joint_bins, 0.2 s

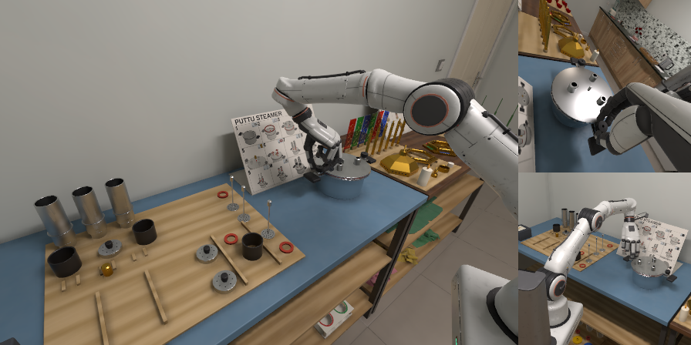R joints 16 52 50 -74 137 90, 629 -269 133, 0 0 -100, -94 -35 0, 19, tips 21 46 176, 34 85 178, 9 87 177, -15 60 82, -31 58 74. Torso joints 527. Base. Camera 383 532 571, 46 -73 -50, -84 -54 2

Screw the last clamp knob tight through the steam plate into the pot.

128 128 128 128 128 128 36 128 125 129 129 132 129 128 131 129 128 128 128 127 128 127 128 128 128 128
